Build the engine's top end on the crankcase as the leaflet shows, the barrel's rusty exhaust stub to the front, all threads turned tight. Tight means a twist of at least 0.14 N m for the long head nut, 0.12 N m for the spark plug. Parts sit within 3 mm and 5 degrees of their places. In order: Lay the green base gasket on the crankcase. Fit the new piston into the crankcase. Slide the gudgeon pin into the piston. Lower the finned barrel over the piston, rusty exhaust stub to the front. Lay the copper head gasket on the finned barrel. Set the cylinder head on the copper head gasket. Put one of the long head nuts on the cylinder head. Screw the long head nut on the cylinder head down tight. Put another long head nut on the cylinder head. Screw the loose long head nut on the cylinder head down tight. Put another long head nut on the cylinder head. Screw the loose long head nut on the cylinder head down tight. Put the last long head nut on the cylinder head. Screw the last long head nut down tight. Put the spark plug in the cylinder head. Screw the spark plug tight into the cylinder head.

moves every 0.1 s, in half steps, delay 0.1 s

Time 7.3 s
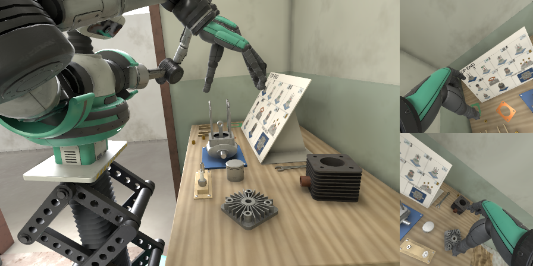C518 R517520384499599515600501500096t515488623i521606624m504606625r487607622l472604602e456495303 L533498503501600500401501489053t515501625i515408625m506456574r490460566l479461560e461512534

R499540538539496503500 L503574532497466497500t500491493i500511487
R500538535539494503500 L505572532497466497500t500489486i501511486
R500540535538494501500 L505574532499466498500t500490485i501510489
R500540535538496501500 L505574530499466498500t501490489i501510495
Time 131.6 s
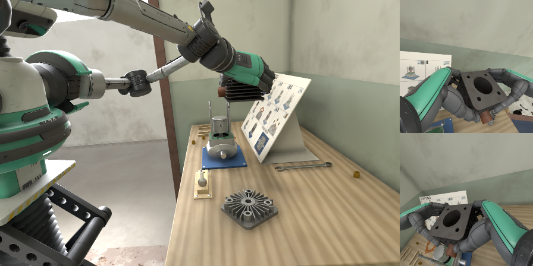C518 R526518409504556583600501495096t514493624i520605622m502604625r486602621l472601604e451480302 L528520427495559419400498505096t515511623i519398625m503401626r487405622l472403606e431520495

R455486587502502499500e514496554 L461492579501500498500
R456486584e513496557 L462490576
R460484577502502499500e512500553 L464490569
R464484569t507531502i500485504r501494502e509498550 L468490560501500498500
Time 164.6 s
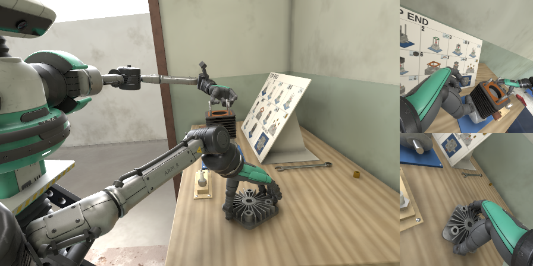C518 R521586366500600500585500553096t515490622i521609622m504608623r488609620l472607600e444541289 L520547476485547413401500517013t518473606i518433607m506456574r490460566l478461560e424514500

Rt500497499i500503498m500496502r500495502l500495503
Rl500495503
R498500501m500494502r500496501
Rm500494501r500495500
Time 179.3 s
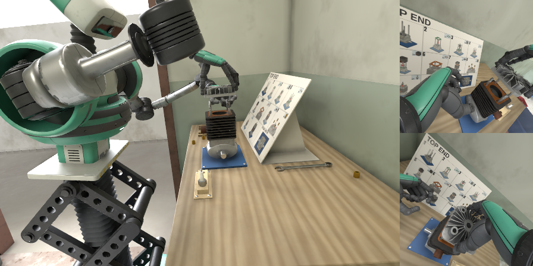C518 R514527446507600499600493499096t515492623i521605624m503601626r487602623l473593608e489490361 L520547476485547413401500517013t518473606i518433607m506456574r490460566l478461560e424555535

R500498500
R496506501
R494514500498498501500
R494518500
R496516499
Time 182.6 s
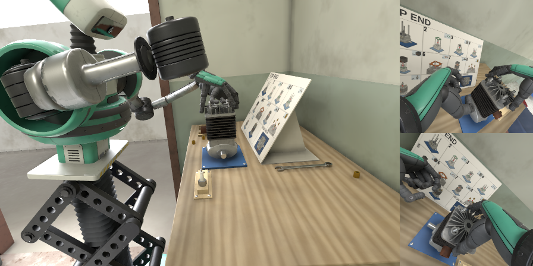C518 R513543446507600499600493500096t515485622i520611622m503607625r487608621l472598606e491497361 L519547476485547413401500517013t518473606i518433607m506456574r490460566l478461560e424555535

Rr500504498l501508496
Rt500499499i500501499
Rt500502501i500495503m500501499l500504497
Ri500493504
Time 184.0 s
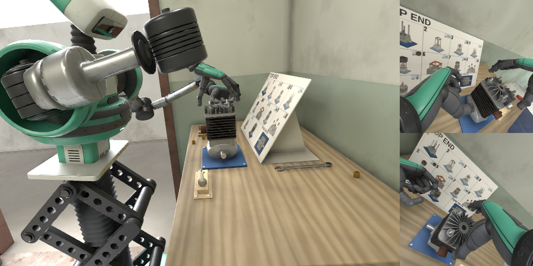C518 R513533446507600499600493500096t515483620i521611621m504611622r487612619l473605602e490491361 L520547476485547413401500517013t518473606i518433607m506456574r490460566l478461560e424554535

hold
Rl499504498
hold
Rl499504498
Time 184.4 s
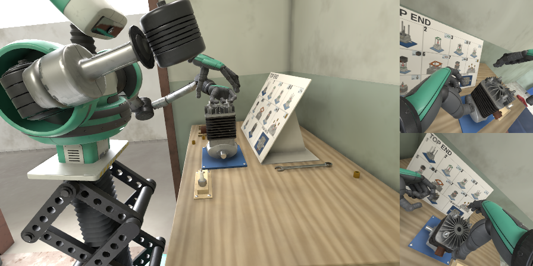C518 R513530446507600499600493500096t515483620i521611621m504611622r487612619l473606601e490491361 L520547476485547413401500517013t518473606i518433607m506456574r490460566l478461560e424555535

hold
hold
Rl499502499 Lt500500501i499499503m500500501
Rl499501499 Lt500506508i499492511m499499511
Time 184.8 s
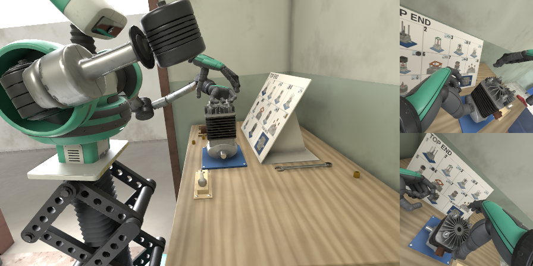C518 R513530446507600499600493500096t515483620i521611621m504611622r487612619l472608600e490491361 L519547476485547413401500517013t518473606i518433607m506456574r490460566l478461560e424555535

Rl500501499 Lt500519516i501477517m499486534
Lt500529516i505468513m499463546
Lt498530508m500443536
Lt498520501i503489500m501457516
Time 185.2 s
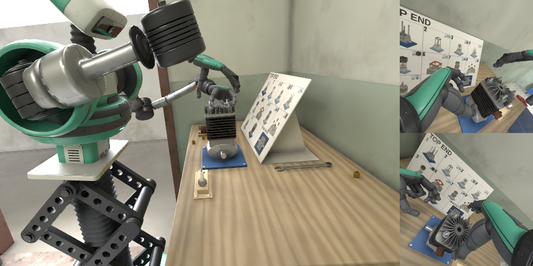C518 R513530446507600499600493500096t515483620i521611621m504611622r487612619l472609599e490491361 L519547476485547413401500517076t517502625i521400626m505421623r490460566l478461560e424555535

Lt498510498i503495498m501474501
Lm501489499
hold
hold
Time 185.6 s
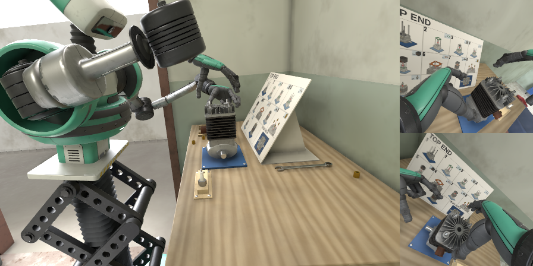C518 R513530446507600499600493500096t515483620i521611621m504611622r487612619l472609599e490491361 L520547476485547413401500517096t516512623i523399626m506394625r490460566l478461560e424555535

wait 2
R501496462509498502500 L499508519512500498500t499496501i500498499m500502500
R500494425518496503500 L499518540522500496500t499488502i500504500m500508501
R501492393522494504500e473530362 L498524549530500495500t500483501i500509499m500513500
R500492383525492505500e452536347 L498526549532500495500m500512500
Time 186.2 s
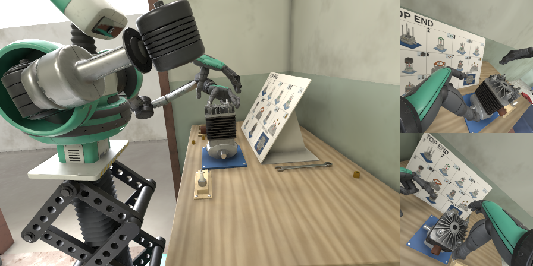C518 R513530439506600505600494501096t515483620i521611621m504611622r487612619l472609599e489493351 L520549481486553417401500517093t515508624i523402627m506397625r490460566l478461560e424553536

R501492379527494507500e430544343 L498526551532500495500t500490500m500511500
R501492379527494507500e408542354 L497526553530500495500t500489500i501505499m500512500
R501492379526494505500 L497528553530500495500t500486500i500511500m500512500
R501492377526494505500 L499526552532500495500t500488500i500514500m500512500
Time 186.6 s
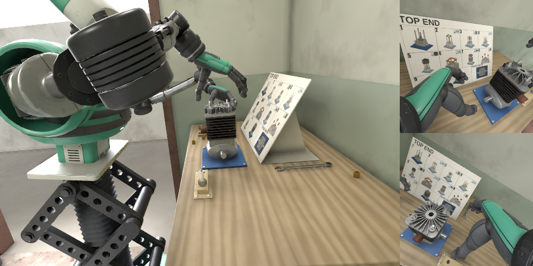C518 R513528415502597524600497505096t515483620i521611621m504611622r487612619l472609599e475502319 L519555492488571430401500517064t515491625i524410625m506413625r490460566l478461560e421548539

R503496376525494505500 L498526551532500495500t500490500i500513500m500512500
R503498376525494507500 L498528551532500495500t500491500i500512500m500512500
R501500379527494507500 L497528551532500495500t500497500i500511500m500505500
R501500385525494505500 L497528553532500495500t500497500i500504500m500505500
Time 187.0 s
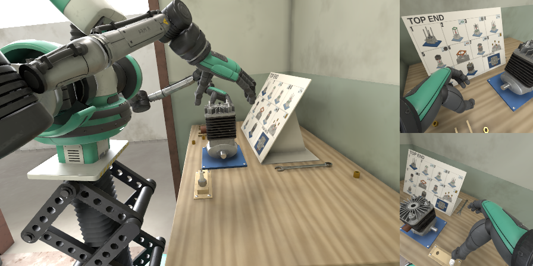C518 R513527387496589545599499511096t515483620i521611621m504611622r487612619l472609599e438509295 L519562505492587451401500517031t515476625i524429625m506430625r490460566l478461560e418545541

R502500403520496504500 L499528552532500495500t500501500i500499500m500501500
R502500429516498504500 L498528551530498497500t500491498i500503499m500505498r500500499l500500499
R501500460509498502500 L498528551530498495500t500498500i500502500m500501500l501500500
L498530551532500495500t500493498i500503499m500503499
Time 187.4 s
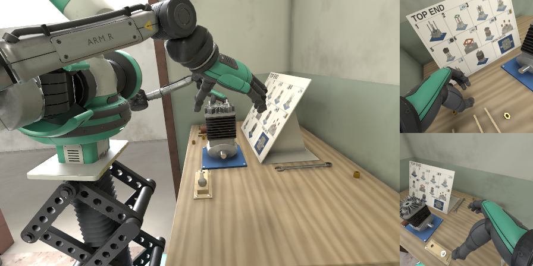C518 R513527371493582556599500513096t515483620i521611621m504611622r487612619l472609599e424508293 L519568515494595468401500516026t515474624i524431625m506433625r490460566l478461559e416544541

L498530551532500495500t501486496i499506499m500507498r500500497l500499498
R501500502 L498528551530500495500t500502501i500500501m500499501r500500501l500500501
L498524542526500496500r500500501l500500501
L499518532520500498500
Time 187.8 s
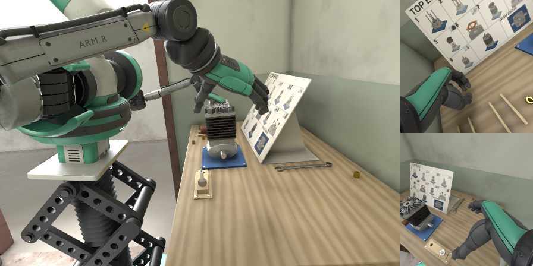C518 R513527369492582557599500514096t515483620i521611621m504611622r487612619l472609599e423508293 L519574527498599490401500516011t516463622i523436624m506438624r490460564l479460558e414544541

L501510516512500498500
L500504506
hold
hold
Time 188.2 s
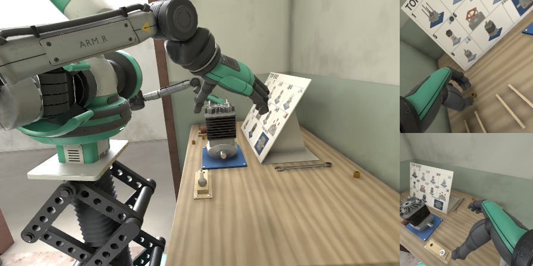C518 R513527369492582557599500514096t515483620i521611621m504611622r487612619l472609599e423508293 L519577532499600500401499516023t515472625i524434626m506434626r490460566l479461560e413543541

hold
L501510502500488500500e494498500
L501520502500476500500
L501524502500472500500
L501524502500476500500
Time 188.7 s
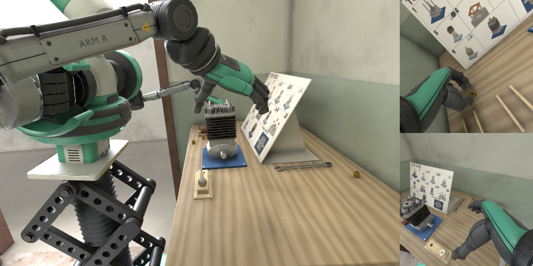C518 R513527369492582557599500514096t515483620i521611621m504611622r487612619l472609599e423507293 L519579532499600500400499508023t515472625i524434626m506434626r490460566l479461560e412543541

L501522502500486500500
L500520500
L500520500
L500518500
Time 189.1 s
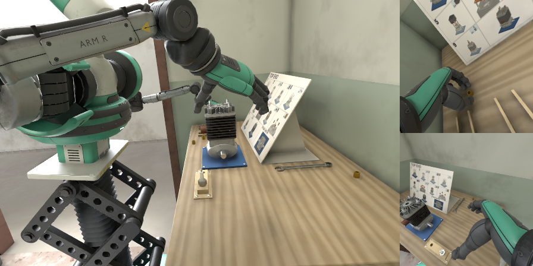C518 R513527369492582557599500514096t515483620i521611621m504611622r487612619l472609599e423507293 L519584532499600499400499497023t515472625i524434626m506434626r490460566l479461560e411545540

L498512501
hold
hold
L500504500t500501500
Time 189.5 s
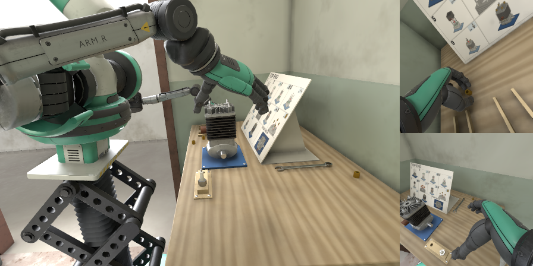C518 R513527369492582557599500514096t515483620i521611621m504611622r487612619l472609599e423507293 L519586532500600500400500497023t515472625i524434626m506434626r490460566l479461560e411546540

Lt500496500i500504500m500504500
R500500500 Lt500494500i500506500m500506500
Li500506500
Lt500493499i500506499m500506499
Lt501491498
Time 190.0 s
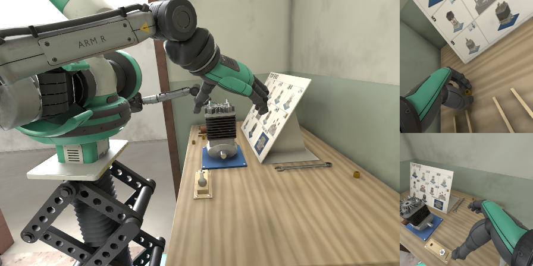C518 R512527369492582557599500514096t515483620i521611621m504611622r487612619l472609599e423507293 L518586532499600500400499497015t515470625i524440626m506439626r490460566l479461560e411546540

Lt502477492i498510496m500509496r500500498l500500498
Lt504467485i497515494m499514493r500500497
L500502500t503475489i497513495m499512494r500500497l501500497
Li498513495r500500497
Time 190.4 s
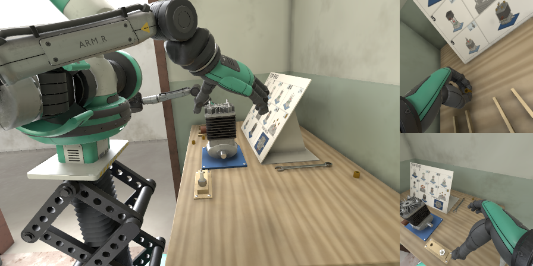C518 R513527369492582557599500514096t515483620i521611621m504611622r487612619l472609599e423507293 L519586532499600500400499497002t516461623i523443625m505444624r490460563l479461557e411546540

Lt502479491r500500497l501499498
Lt501481492m500509495r500500497l500500498
Lt501484494i497511496m500508496r500500497l500500498
Lt501486495i497508497m501507497l500500498
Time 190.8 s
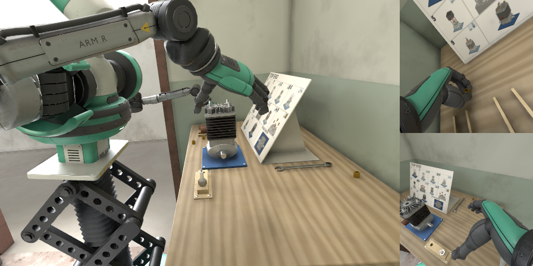C518 R513527369492582557599500514096t515483620i521611621m504611622r487612619l472609599e423507293 L519586532500600500400500497002t516461623i524444625m505444624r490460560l479460555e411546540

Lt501488495i498507497m501506497r500499497l500499498
L500494500t500489496m501504498l500499498
L500486500t500490497i498507498m500504498l500499498
L500474500t500490496i497508497m500505497r500499499
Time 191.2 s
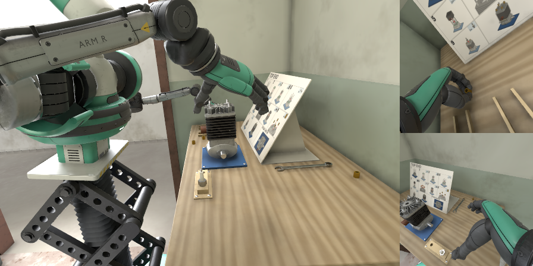C518 R513527369492582557599500514096t515483620i521611621m504611622r487612619l472609599e423507293 L519586532499600500400499497003t516461623i524443625m506444624r490459557l478459552e411546540

L500466500t500488496i497510497m500507497l500499499
L500460500
L500462500r499499499
L500474500t500488496i498508497m500506497
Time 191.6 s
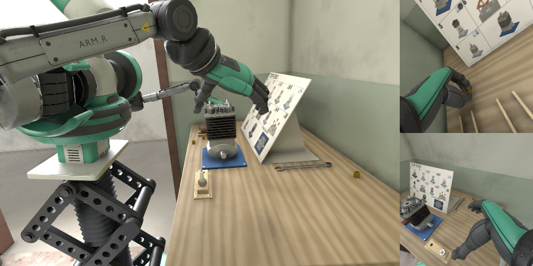C518 R513527369492582557599500514096t515483620i521611621m504611622r487612619l472609599e423507293 L519578532499600499400499497003t516462624i524443625m506444625r490458556l478458551e412544541

Lt500489496i499507497m500505497r500499499
Lt500491497m500504498
Li498506498
Lt501490496i498505498
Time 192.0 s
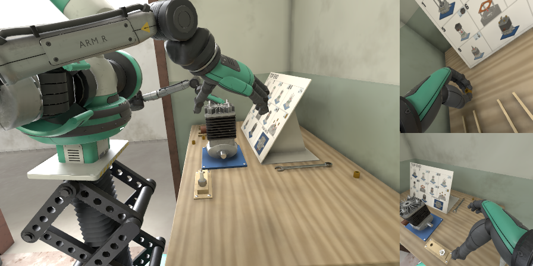C518 R513527369492582557599500514096t515483620i521611621m504611622r487612619l472609599e423507293 L519577532499600499400499497003t515462624i524444625m506444625r490457556l478458551e412544541

hold
hold
Lt501488496i498508497m500506497
Lt501486495i498509497m499507497e505520490
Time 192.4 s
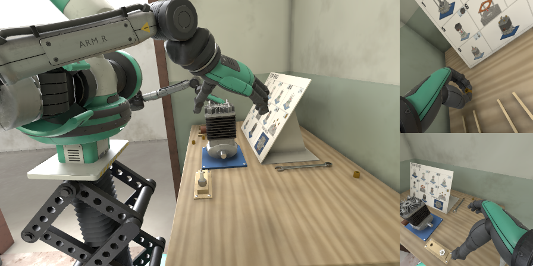C518 R513527369492582557599500514096t515483620i521611621m504611622r487612619l472609599e423507293 L519577532499600499400499497003t516462623i524443625m506444625r490457556l478458551e412544541

Lt501485495i498510497e507536481
L500492492500496500500e510542476
L501472468500486500500t500487495i498509497e516528485
L502452443500476500500t500489496i498507497m501505497
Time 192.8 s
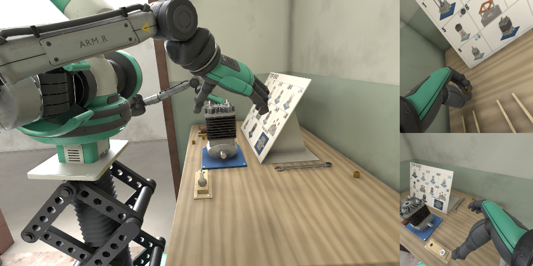C518 R513527369492582557599500514096t515483620i521611621m504611622r487612619l472609599e423508293 L519575531499600499400499495002t516461623i524443626m505444625r490457556l478458551e413549538

L504436422500468500500t500491497m501504498
L505426413500464500500t500492498i498506498
L505426413500464500500t500493498i498506498m500504498
L504430415500466500500i498505498
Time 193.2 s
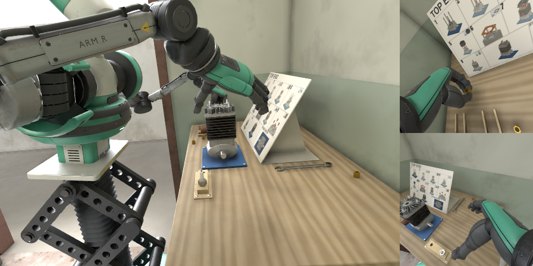C518 R513527369492582557599500514096t515483620i521611621m504611622r487612619l472609599e423508293 L520560512500600500405500469004t515462624i524443625m506443625r490457556l478458551e426544541

L502436422498466501500t500493498m500503499
L502438430498468501500t500494498
L504446438498474501500i499504499
L505456446498480501500e579488472
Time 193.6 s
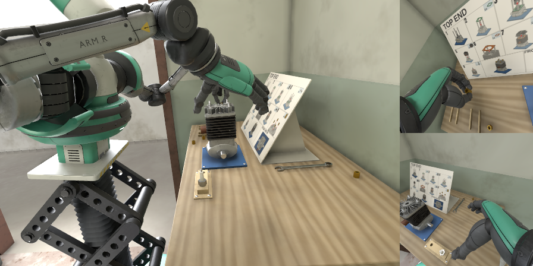C518 R513527369492582557599500514096t515483620i521611621m504611622r487612619l472609599e423508293 L520547498500600500415500448004t515462624i524443625m506443625r490457556l478458551e446540538

L503462453500484500500t500495498e559448495
L502464458500486500500e547412509
L501466460500484500500e540398509
L501468460498482501500t500494498i499505498e536398502
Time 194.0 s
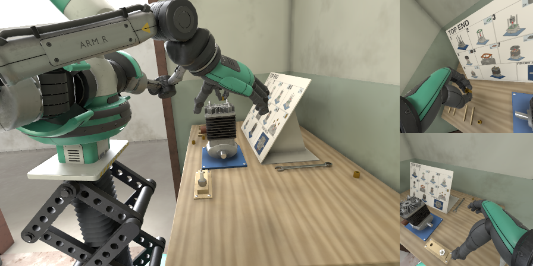C518 R513527369492582557599500514096t515483620i521611621m504611622r487612619l472609599e423508293 L520541490500600500421500439004t515462624i524443625m506443625r490457556l478458551e455530538

L501470460498482501500t500492498e533402492
L503470460498484501500i498506498m500504498e531406485
L501468456500484500500t501491497e534408473
L501468435500476500500e548398452
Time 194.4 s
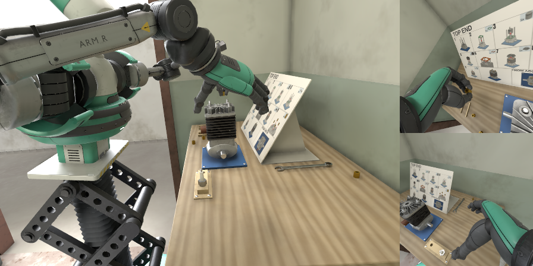C518 R513527369492582557599500514096t515483620i521611621m504611622r487612619l472609599e423507293 L521534480500600500431500428004t515462624i524443625m506443625r490457556l478458551e464505535

L503466413500468500500t500492498i499505499e558388422
L505474398500464500500t500494498e560392401
L504486394500466500500m500503499e553412392
L501506412500472500500t500495498i499504498m500502499e540440404
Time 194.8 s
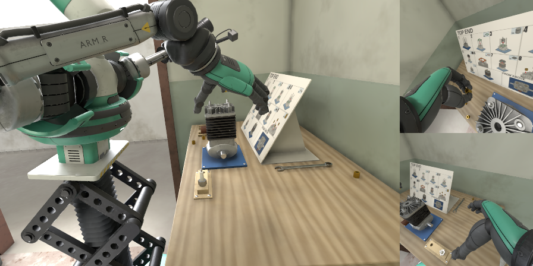C518 R513527369492582557599500514096t515483620i521611621m504611622r487612619l472609599e423508293 L522529460500600500450500413004t516462624i524443626m506443625r490457556l478458551e476484516

L500518437500480500500t500497499r500500501l501500501e527466429
L501516468498490501500i499503499m500501500r500501502l501501502e514486462
L501506489498496501500t500495499i499504499m500502499r500501503
Lt500492498i499505499m500503499r500500501
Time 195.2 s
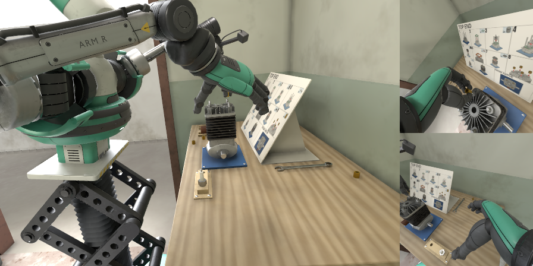C518 R513527369492582557599500514096t515483620i521611621m504611622r487612619l472609599e423507293 L522532451500600500459500409004t515463624i524443626m506443625r490458558l479459553e480479506

Lt500493498r499499499l500500499
Lt500495498i498504498
Lt500497499i499503499m500502499
Lt500498499i499502499m500501499r500500501l500500501
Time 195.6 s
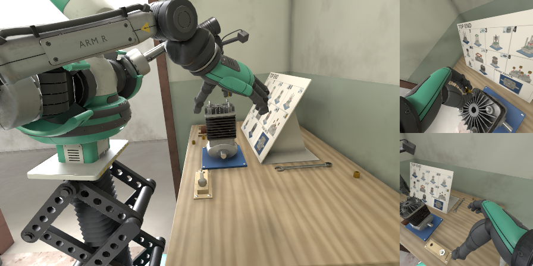C518 R513527369492582557599500514096t515483620i521611621m504611622r487612619l472609599e423507293 L522532451500600500459500409004t515462624i524443625m506444625r490457557l478459552e480479506

Lt500497499r500501502l500500502
L498500501t500496499i499503499
L499504502501500498500t500494498i499504498m500503499
L499510504t501491497i499505498r500499499l501500499e496492499
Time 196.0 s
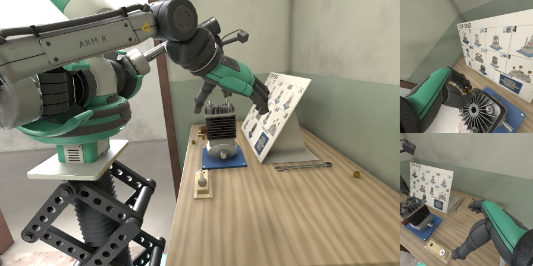C518 R513527369492582557599500514096t515483620i521611621m504611622r487612619l472609599e423507293 L522532452500600500459500409004t515463624i524443625m506443625r490458559l478459554e480479506

L497510505r500499498e492486500
L497508505502500499500t501491497i498506498m500505498l500499498e492486500
L497506505t501491497r500499498e494488500
L499506504e494488500
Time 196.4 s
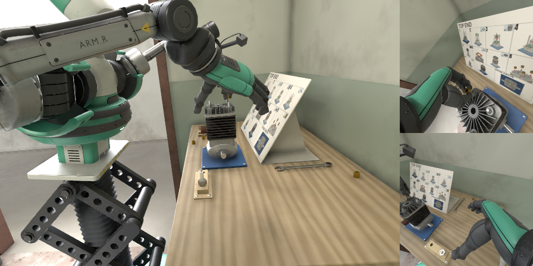C518 R513527369492582557599500514096t515483620i521611621m504611622r487612619l472609599e423508293 L522534452501600501459501409003t516462623i524443625m506444625r490457557l478458552e479477506

L499506502e493486498
L498506501e494488495
L498508501e494488495
Le494488495
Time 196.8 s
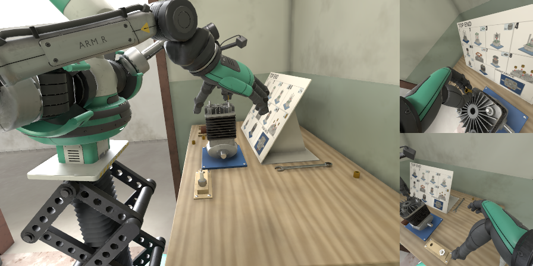C518 R513527369492582557599500514096t515483620i521611621m504611622r487612619l472609599e423508293 L521535452501600501459501409003t516462624i524443625m506444625r490457556l478458551e477475506

L499504502
Lt499491497m500503499
hold
L499500502
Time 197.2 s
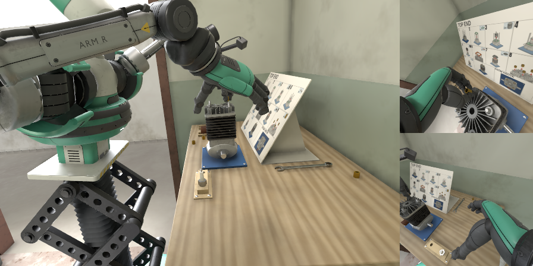C518 R513527369492582557599500514096t515483620i521611621m504611622r487612619l472609599e423508293 L522536452501600501459501409003t516462624i524443625m506444625r490457556l478458551e477473505

hold
Lt498492498i499505499r500500499
Lm500502499
Lt498493498
Lt498496499i499503499m501501500
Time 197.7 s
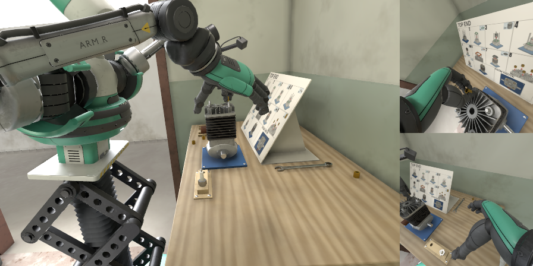C518 R513527369492582557599500514096t515483620i521611621m504611622r487612619l472609599e423508293 L522536452501600501459501409003t516462624i524443626m506444625r490457556l478458551e477473505

L498502501t498497499m501500500r500501501l501501501e498494499
L498504501499500502500t498498499i499502499r500501503l501501502e496490495
L498504501t499498499r500501504l501501503e494488495
L498502501499500502500t500499499i499501499m500500499r500501504l501501503e494488495
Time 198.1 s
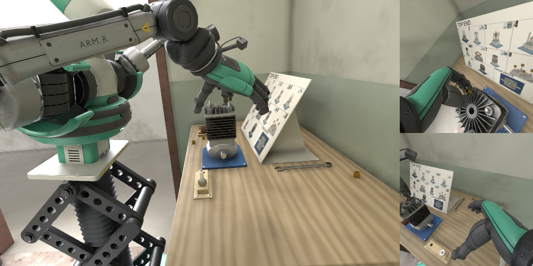C518 R513527369492582557599500514096t515483620i521611621m504611622r487612619l472609599e423508293 L522536452500600500459500409005t515464624i524443626m506443625r490458558l478459553e476471504

Lr500501503l501501503e496492499
Lt500495499i499503500m500501500
Lt501491498i499505499m500503499r500500499l500500499
Lt501486495i498508497m500506497r500499498
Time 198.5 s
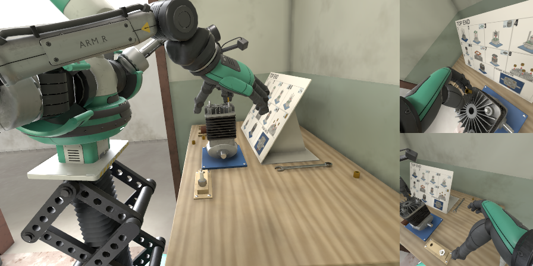C518 R513527369492582557599500514096t515483620i521611621m504611622r487612619l472609599e423508293 L522536452500600500459500409005t515463624i524442626m506443625r490459562l479460556e476470504

L498502501500506500500t501488496i498507497m500505498r500500498
L499500502500542500500t500496499i499502500m500502500r500500501l500500501
L499498502498584501500t500501500i500500501m500499500e466508567
L501496504498610501500
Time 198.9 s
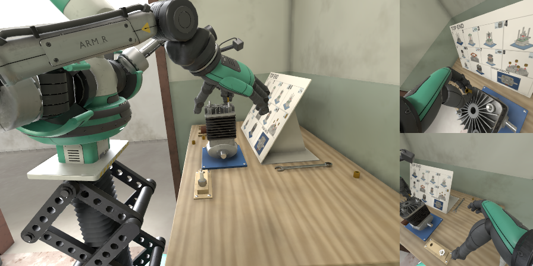C518 R513527369492582557599500514096t515483620i521611621m504611622r487612619l472609599e423508293 L521536452499600500442500419005t515463624i524441626m506444625r490459560l478460555e474471506

L501496504500616500500e444534598
L501496502499616498500i500501499
L500498500499610498500
L500498500499572498500m500501500e460538554
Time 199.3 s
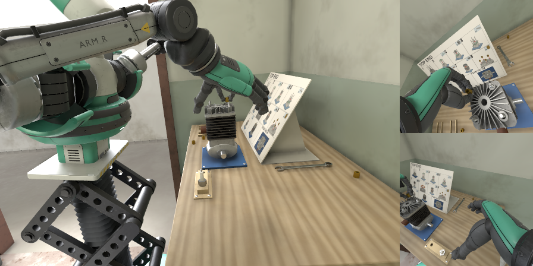C518 R513527369492582557599500514096t515483620i521611621m504611622r487612619l472609599e423508293 L522536453499600500400499498008t515465624i525441626m506442625r490459561l478460556e461481530

L500496500499530498500t499498500
Li499502500
Lt499497499
Lm500502500
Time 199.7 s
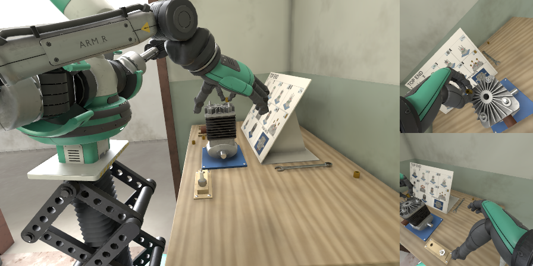C518 R513527369492582557599500514096t515483620i521611621m504611622r487612619l472609599e423508293 L522536453500600500401500511008t514465624i524442626m506442626r490459561l478460556e458482533

L500500500t500496499
Li500501499
Lm500502499
Lt500495499
Lm500503499
hold
L499502498t501494498i500502500
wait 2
L501500498501542502500m500503498
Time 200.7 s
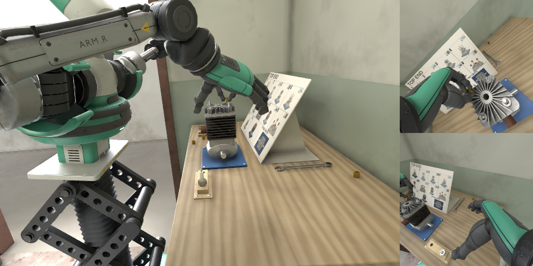C518 R513527369492582557599500514096t515483620i521611621m504611622r487612619l472609599e423508293 L522536453500600500401500511007t515464624i525442626m506443626r490459561l478460556e459482532

L501502498501584502500t501494498
L501500498498602501500i499501499
L502500499498600501500t501493498e492528515
L503500497500600500500t500493498e510530505
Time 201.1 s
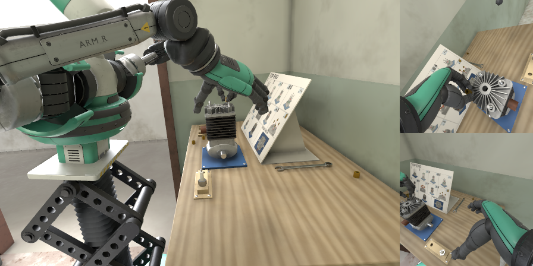C518 R513527369492582557599500514096t515483620i521611621m504611622r487612619l472609599e423508293 L522536453499600500422499562007t515465624i524442626m506443625r490459561l478460556e455489537

L501498496499602498500e533544492
L501498498498592499500t499492498i500501500
L501498498498556501500
hold
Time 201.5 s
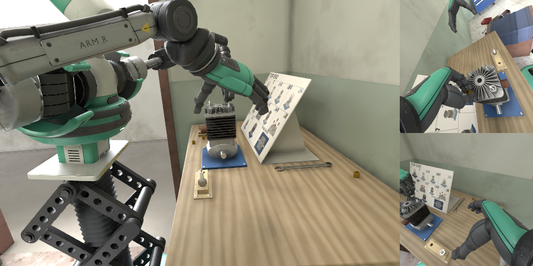C518 R513527369492582557599500514096t515483620i521611621m504611622r487612619l472609599e423508293 L522536453500600499476501597007t516465624i524442626m506444624r490459561l478460556e460496536

Lt499491497
Lm499501500
Lt499490497m499500500
hold
Lt498490497
Lt498489497i500501500
